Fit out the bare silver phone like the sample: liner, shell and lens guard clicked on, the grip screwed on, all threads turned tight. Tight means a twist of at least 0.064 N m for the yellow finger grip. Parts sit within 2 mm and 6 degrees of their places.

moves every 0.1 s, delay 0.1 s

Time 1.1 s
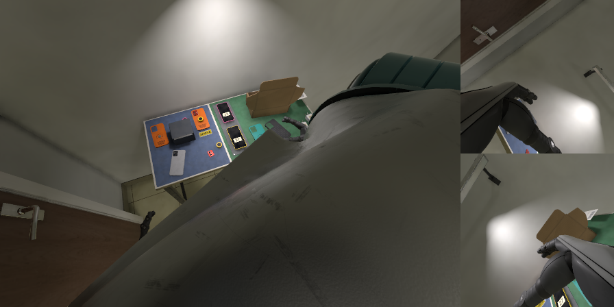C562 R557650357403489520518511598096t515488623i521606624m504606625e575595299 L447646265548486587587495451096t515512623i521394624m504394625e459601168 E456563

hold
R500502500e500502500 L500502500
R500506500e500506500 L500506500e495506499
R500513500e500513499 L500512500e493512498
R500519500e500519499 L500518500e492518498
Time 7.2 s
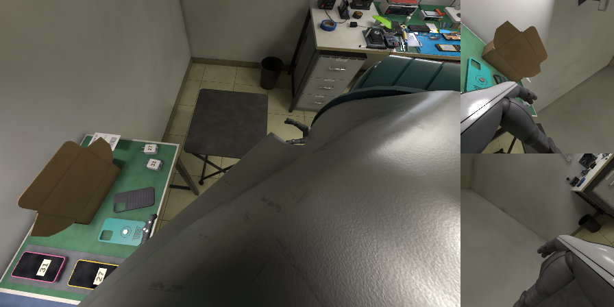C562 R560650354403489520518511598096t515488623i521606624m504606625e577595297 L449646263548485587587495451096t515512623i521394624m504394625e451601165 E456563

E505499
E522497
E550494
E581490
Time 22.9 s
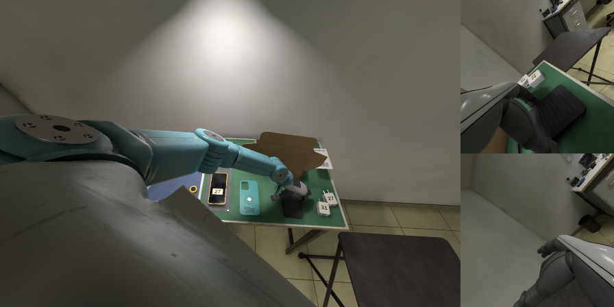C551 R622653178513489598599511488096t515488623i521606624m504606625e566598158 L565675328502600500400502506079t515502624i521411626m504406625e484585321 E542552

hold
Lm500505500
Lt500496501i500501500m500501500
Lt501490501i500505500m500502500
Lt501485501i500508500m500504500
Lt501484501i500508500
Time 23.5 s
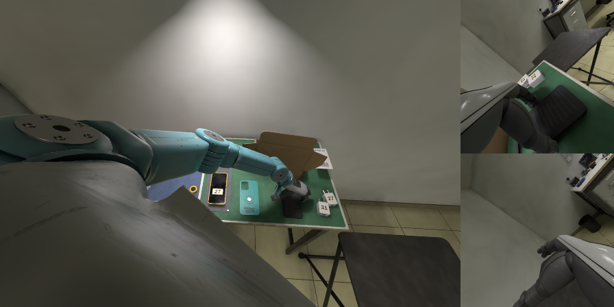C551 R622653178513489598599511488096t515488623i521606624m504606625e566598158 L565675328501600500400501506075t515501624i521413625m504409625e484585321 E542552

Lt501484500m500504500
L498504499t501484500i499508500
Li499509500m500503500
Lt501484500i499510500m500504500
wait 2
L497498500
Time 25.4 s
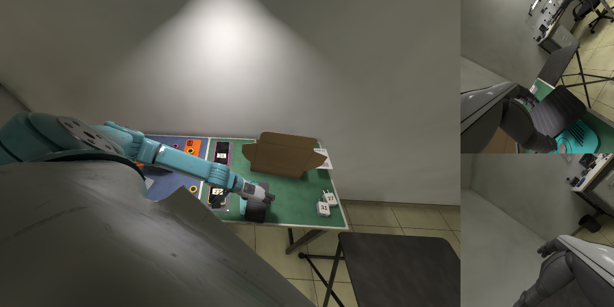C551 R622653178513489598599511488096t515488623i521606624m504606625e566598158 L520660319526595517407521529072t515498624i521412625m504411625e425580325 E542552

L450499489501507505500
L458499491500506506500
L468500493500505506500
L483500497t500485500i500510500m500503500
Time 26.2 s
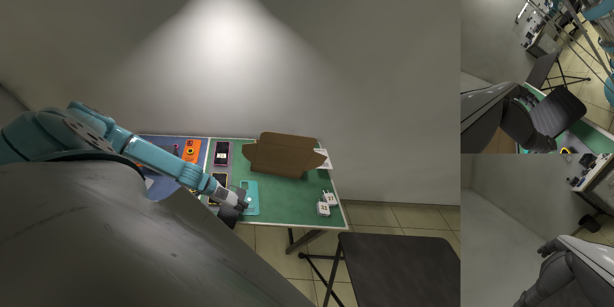C551 R622653178513489598599511488096t515488623i521606624m504606625e566598158 L500659315519597516408512538072t514498624i521412626m504411625e415569327 E542552

B499502500
B495508500
B490516499
B485524499
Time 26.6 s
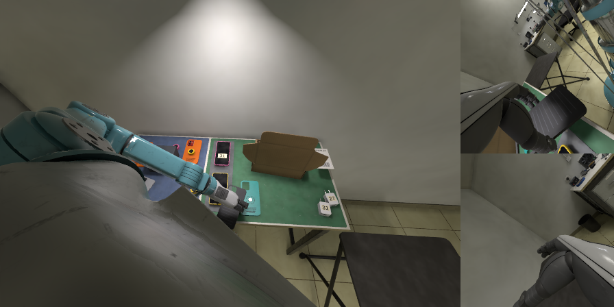C551 R621653178513489599599511488096t515488623i521606624m504606625e565598158 L500659315519597516408511538072t514498624i521412626m504411625e414569327 E542552

B480532499
B476539499
B473545499
B470550498
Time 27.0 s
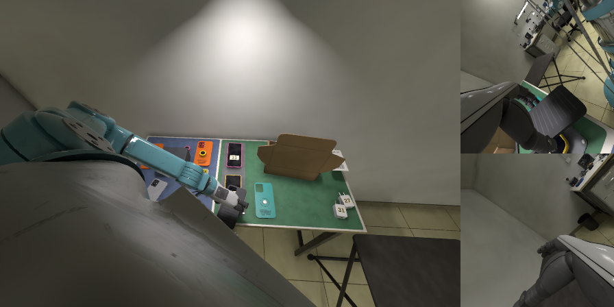C551 R622653178513489598599511488096t515488623i521606624m504606625e565598158 L500659315519597516408512538072t514498624i521412626m504411625e415569327 E542552

B467554498
B465557498
B464558498
B464558498
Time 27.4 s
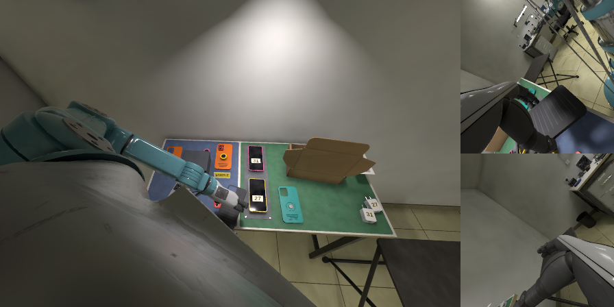C551 R622653178513489598599511488096t515488623i521606624m504606625e566598158 L500659315519597516408512538072t514498624i521412626m504411625e415569327 E542552

B465557498
B467555498
B469551498
Lt502486501 B471547499
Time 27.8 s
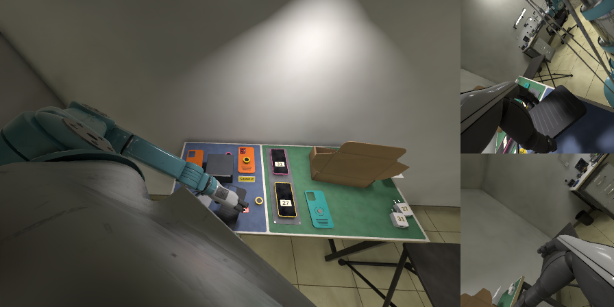C551 R622653178513489598599511488096t515488623i521606624m504606625e566598158 L500659315519597516408512538072t514498624i521412626m504411625e415569327 E542552

L501500499 B474542499
B478535499
B483527499
Lt501485500 B488520499
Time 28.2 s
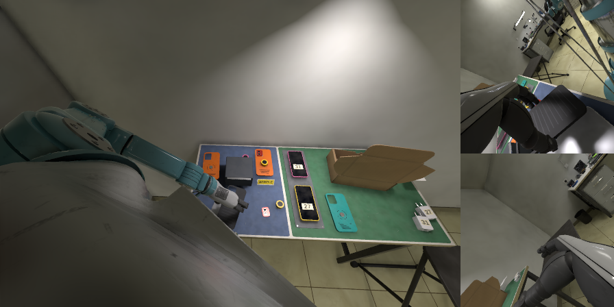C551 R622653178513489598599511488096t515488623i521606624m504606625e567598158 L500659315519597516408512538072t515498625i521412626m504411625e417569327 E542552

B493512499
hold
L501500500
hold
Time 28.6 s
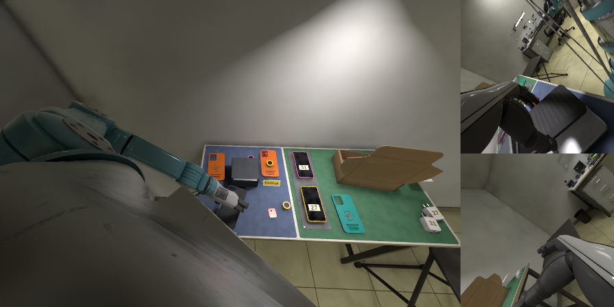C551 R622653178513489598599511488096t515488623i521606624m504606625e566598158 L500659315519597516408512538072t515498624i521412626m504411625e415569327 E542552

hold
hold
hold
hold
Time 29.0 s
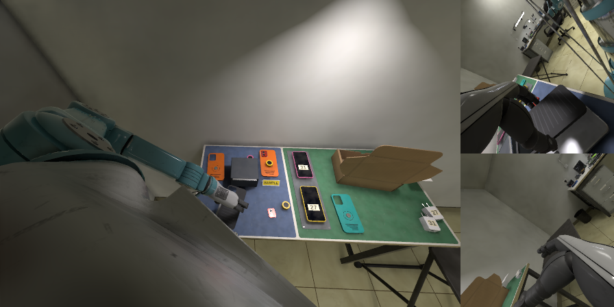C551 R622653178513489599599511488096t515488623i521606624m504606625e566598158 L500659315519597516408512538072t515498624i521412626m504411625e415569327 E542552

L500495502498500502500
L497491504496500504500
L497493504
hold
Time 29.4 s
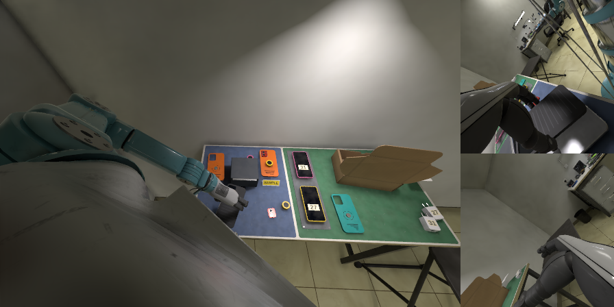C551 R622653178513489599599511488096t515488623i521606624m504606625e565598158 L499657316516598513408510538072t515498624i521412626m504411625e416565330 E542552

L500499499500500501500
Lt500485500i500511500
L500500500
hold
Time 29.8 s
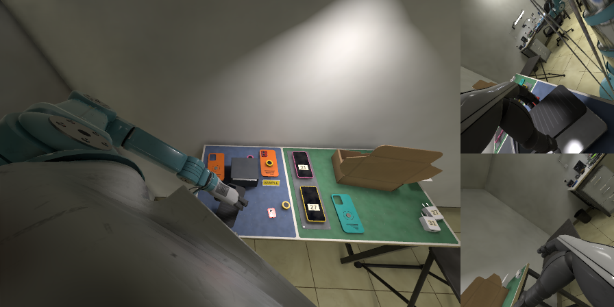C551 R622653178513489598599511488096t515488623i521606624m504606625e565598158 L499657316515598513408509538072t515498624i521412626m504411625e417565330 E542552

L499504501499500501500
L497511502497500504500
L497519503495499508500
L497525504494499510500
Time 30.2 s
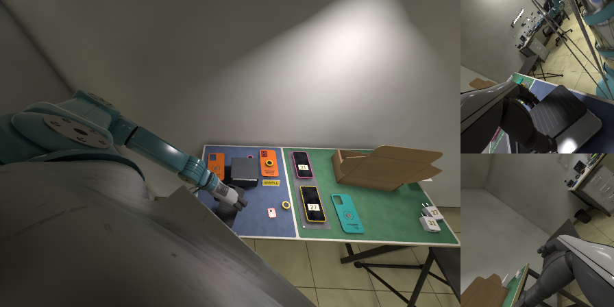C551 R622653178513489598599511488096t515488623i521606624m504606625e566598158 L498661316509599509407505537072t515498624i521412626m504411625e421566333 E542552

L497526504495499510500
L498523503497499509500
L499518501498500506500
L499512500
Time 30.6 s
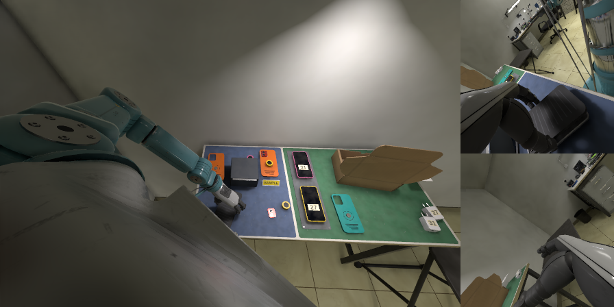C551 R622653178513489598599511488096t515488623i521606624m504606625e565598158 L497671317497600504407496536072t515498624i521412626m504411625e431568337 E542552

L500508501
L500505500
L499502502
L498501504499500500500
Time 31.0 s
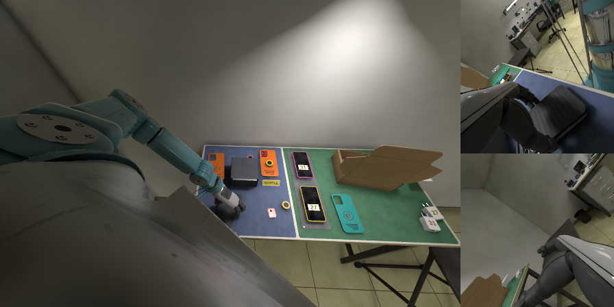C551 R622653178513489598599511488096t515488623i521606624m504606625e566598158 L497673317497600504407496536072t515498624i521412626m504411625e433568337 E542552

L498502504498500498500
L499504503496500496500
L498504503496500496500
L499503504497500498500
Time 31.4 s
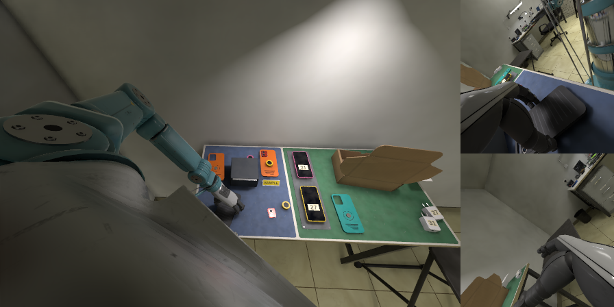C551 R622653178513489598599511488096t515488623i521606624m504606625e566598158 L496674319501600499407501536072t515498624i521412626m504411625e439565340 E542552

L499503501
hold
hold
hold
Lt500493500i500505500m500502500
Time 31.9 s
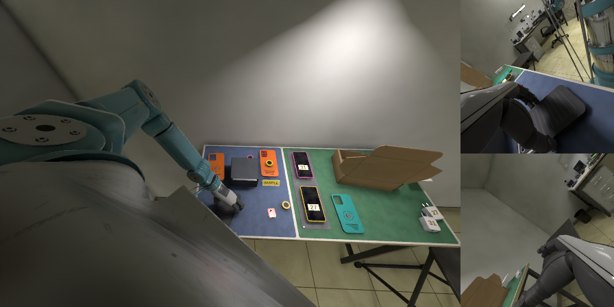C551 R622653178513489598599511488096t515488623i521606624m504606625e566598158 L496675319501600498407502536074t514500624i522411626m504410625e441565341 E542552

Lt499500500i500500501m500501500
Lt500501500i500499500m500499500
Lt500501500i500498500m500498500
Lt500501500i500498500m500497500
Lt500502500i500497500m500497500
Lt501507500i500491500m500492500
Lt501505500
hold
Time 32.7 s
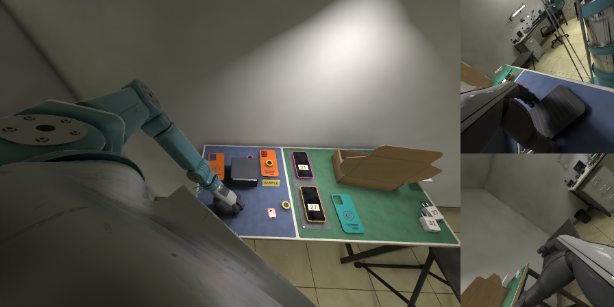C551 R622653178513489598599511488096t515488623i521606624m504606625e566598158 L496675319501600498407502536089t515506624i522402626m504403625e441565341 E542552

Lm500498500
L499495500
L497488501
L490485503502500503500
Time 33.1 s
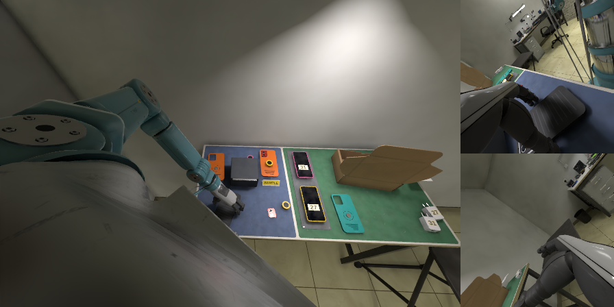C551 R622653178513489598599511488096t515488623i521606624m504606625e565598158 L495672319501600498407501536090t515506624i522400626m504401625e440563341 E542552

L480489505504500508500
L475493507505500511500
L475495507504500510500
L482499505503500507500
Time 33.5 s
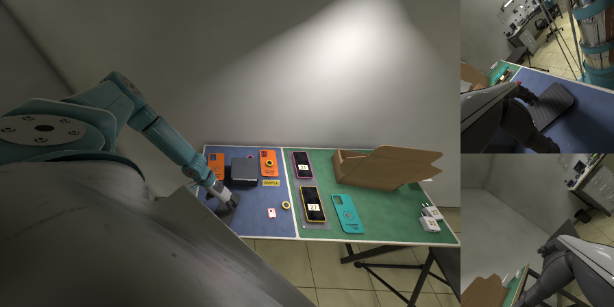C551 R622653178513489598599511488096t515488623i521606624m504606625e566598158 L486669322489599504407488536090t515506624i522400626m504401625e431559341 E542552

L492506502
L498512500
L501515500
L498517500
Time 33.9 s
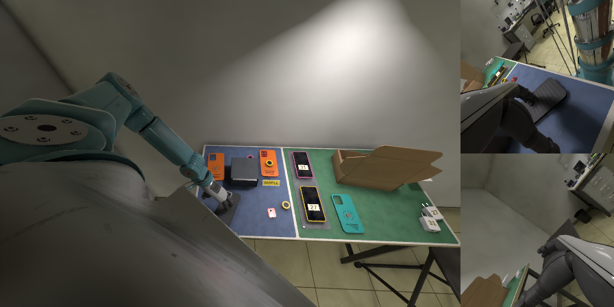C551 R622653178513489598599511488096t515488623i521606624m504606625e566598158 L485672323489599505407488536088t515506624i521402626m504404625e432561341 E542552

L497519501i499499499m499496501
L497520502m500494501
L496519502i500497499
L501501501500500500500t500498500i500499499m500494501
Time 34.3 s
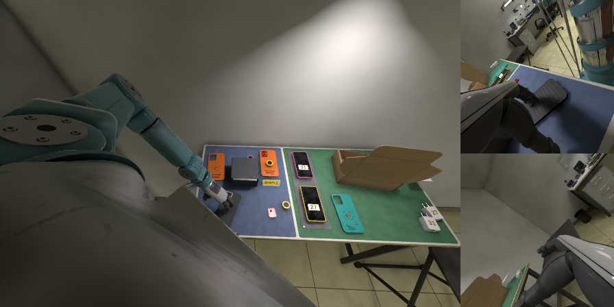C551 R622653178513488598599511488096t515488623i521606624m504606625e566598159 L485672322493600503407493536087t515506624i521402625m504406624e433561341 E542552

hold
L501500501500500501500m499493502
Li499500500m499491502
R500499501 Lm500494501
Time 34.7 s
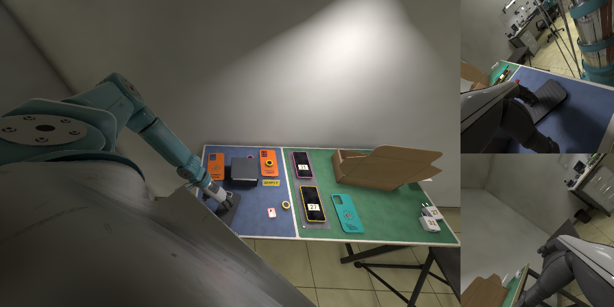C551 R622653178513489599599511488096t515488623i521606624m504606625e565598158 L486672322495600502407494536088t515504624i521402625m504400626e432560340 E542552

Li500501501m500501500
L498497501502500505500m500502500
L497493502502500508500
L497490502502500508500
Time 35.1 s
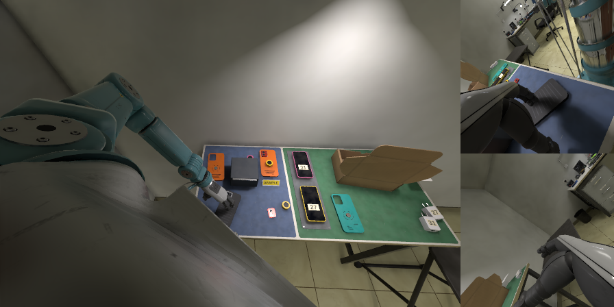C551 R622653178513489598599511488096t515488623i521606624m504606625e565598157 L485671322489599504407488536087t515504624i521403625m504401626e431560340 E542552

L498490502502500507500m500501499
L499494501
hold
hold
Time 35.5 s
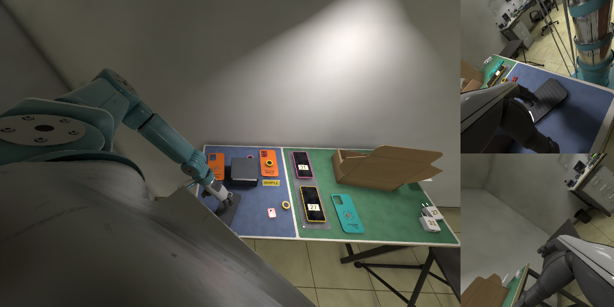C551 R622653178513489598599511488096t515488623i521606624m504606625e565598157 L484668323483598506408482535086t515504624i521403626m504402625e430558340 E542552

L500485504502500498500
L499470509504499496500
L497464518507497492500
L496466527509495489500
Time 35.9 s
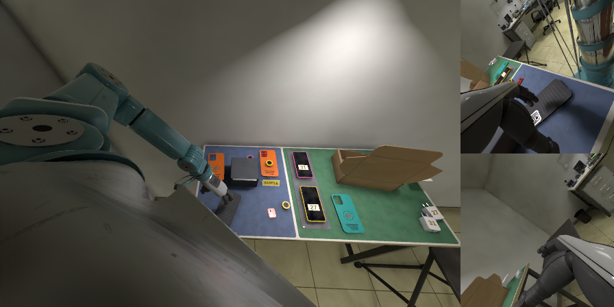C551 R622653178513489598599511488096t515488623i521606624m504606625e565598157 L484658327489599512407485533086t515504624i521403626m504402625e421553339 E542552

L495473536510493487500
L496481543509492486500
L495491549505491487500
L496499552501490490500
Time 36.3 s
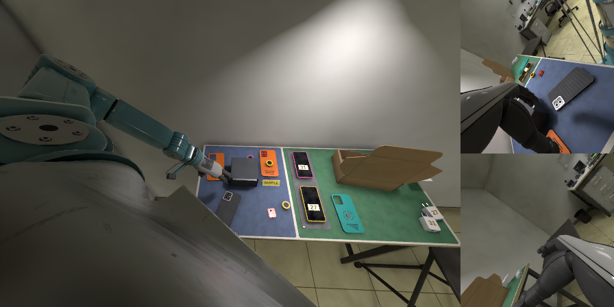C551 R622653178513489598599511488096t515488623i521606624m504606625e565598157 L482650347507597522402502519086t515504624i521403626m504402625e412547334 E542552

L498507552496490494500
L498514549492491499500e538498522
L497522545489492502500e544509520
L497534538486491505500e548524514
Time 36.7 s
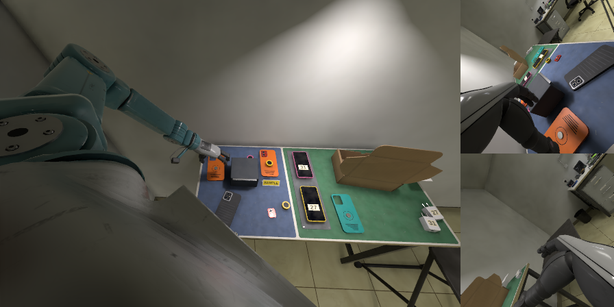C551 R622653178513489598599511488096t515488623i521606624m504606625e565598158 L482657366506599511400505506086t515504624i521403626m504402625e426547342 E542552

L499537528488493505500e543534506
L500534517492495503500e530537498
L499524507496497502500e516527495
L499511502
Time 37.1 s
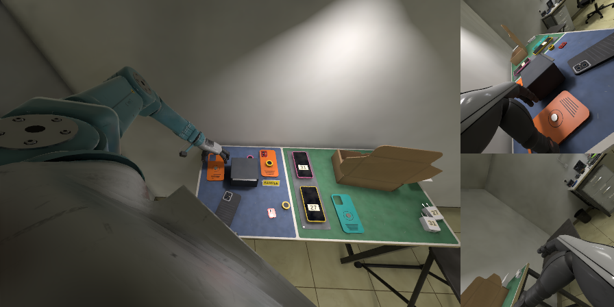C551 R622653178513489599599511488096t515488623i521606624m504606625e565598157 L481669372501600500400501500086t515504624i521403626m504402625e440561342 E542552

hold
L500500501
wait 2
L500501500
L502508500t500502501i500498500m500498501
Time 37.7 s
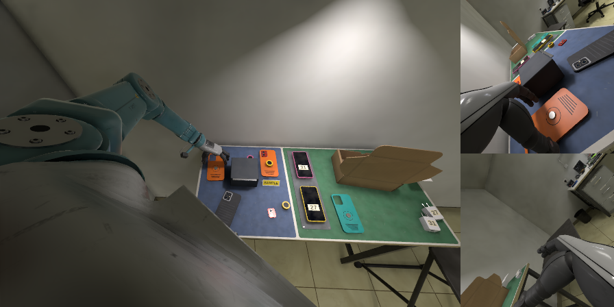C551 R622653178513489598599511488096t515488623i521606624m504606625e565598158 L481669372501600500400501500086t515504624i521403626m504402625e440561342 E542552

L504514499500499499500
L503517499t500501500
L501515499
L501509500
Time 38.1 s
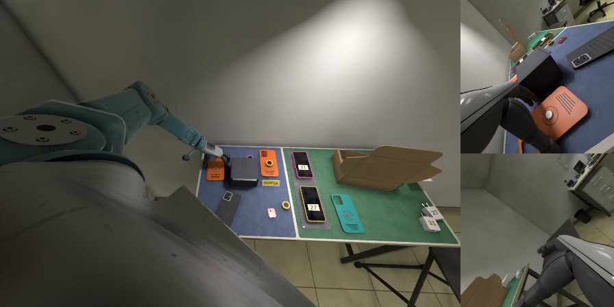C551 R622653178513489598599511488096t515488623i521606624m504606625e565598158 L482675372502600500400502499090t515505625i521401626m504400626e444568340 E542552

hold
hold
hold
L499503499t500494500i500505500m500505500
Lt500489500i500511500m500510500
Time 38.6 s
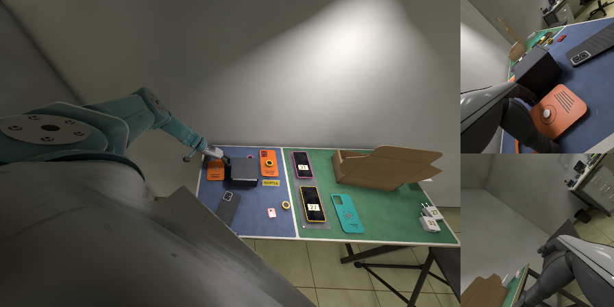C551 R622653178513489598599511488096t515488623i521606624m504606625e565598158 L483676372502600500400502499091t515506624i521401626m504401625e444569340 E542552

L499504500t500494501i500502500m500502500
L500504500t500487501i500504500m500504500
L500504499t500482501i500507500m500506500
hold
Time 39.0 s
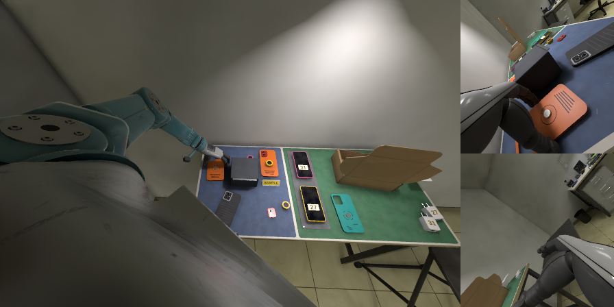C551 R622653178513489598599511488096t515488623i521606624m504606625e565598158 L483676372502600500400502499081t516503624i521408626m504405625e444568340 E542552

hold
Lt500483500i500508500m500504500
hold
Lm500504500
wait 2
L499498498
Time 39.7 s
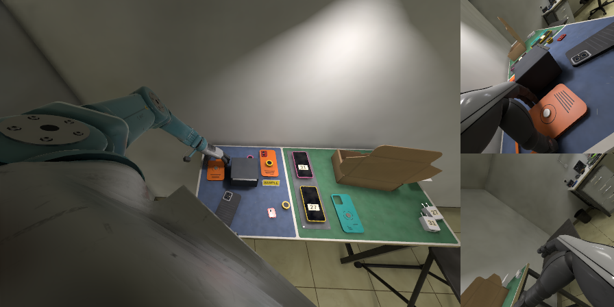C551 R622653178513489598599511488096t515488623i521606624m504606625e565598158 L483676372501600500400501499076t515500624i521409625m504408625e444568340 E542552

L499493497
L498484494502501499500
L496478487504502498500t501484500i499510500m500505500e467476502
L494473475508503496500
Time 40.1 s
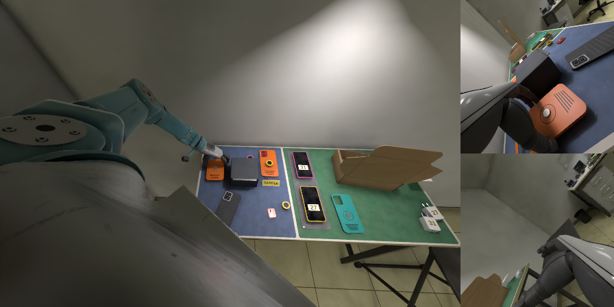C551 R622653178513489598599511488096t515488623i521606624m504606625e565598157 L481669368503600504400503501076t515499624i521409625m504408625e436561341 E542552

L494472467511504495500
L497476468511505495500
L501482472509505496500
L503485475508504496500
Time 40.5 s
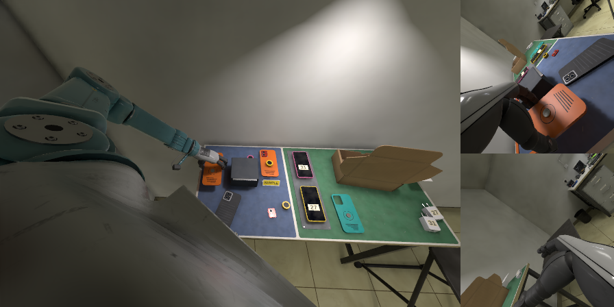C551 R622653178513489598599511488096t515488623i521606624m504606625e565598157 L481660357509598518401508507076t515499624i521409625m504408625e417555335 E542552

L503486478508504497500
L503488481507504498500
L504490484506503498500
L503493489504502498500
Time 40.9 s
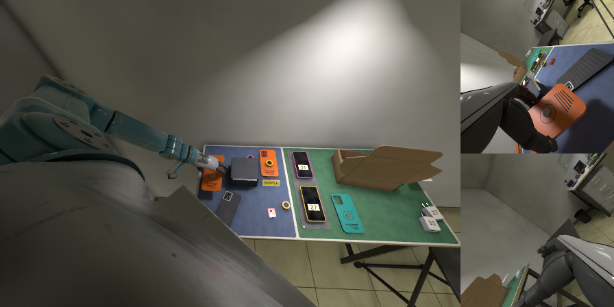C551 R622653178513489598599511488096t515488623i521606624m504606625e565598157 L482655349514595527401510513076t515499624i521409625m504408625e408557328 E542552

hold
hold
L501500501500500500500
hold
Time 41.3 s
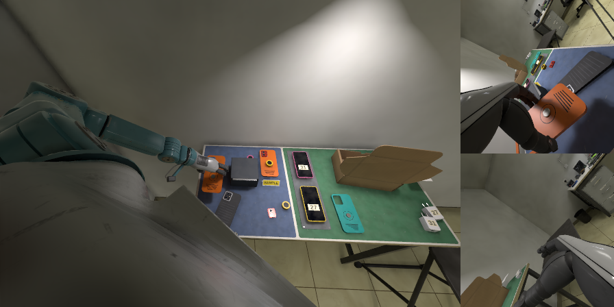C551 R622653178513489598599511488096t515488623i521606624m504606625e565598157 L482654348514595528402511514076t515499624i521409625m504408625e406557326 E542552

hold
L504490491499502501500
L509481481498505502500t502485501i500510501
L515484468495508503500
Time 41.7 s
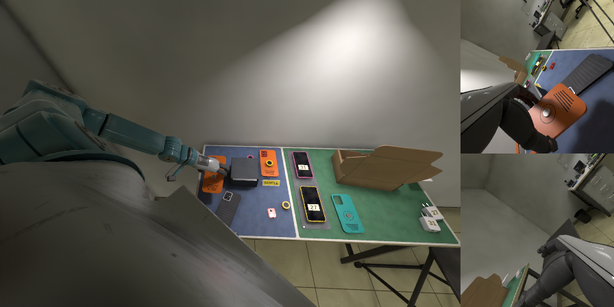C551 R622653178513489598599511488096t515488623i521606624m504606625e565598157 L485649343514596526402509518076t516499624i521409625m504408625e406555327 E542552

L520495459492510504500
L521509458489511504500e520509513
Re502501503 L519520462487510504500
L514526472488508504500
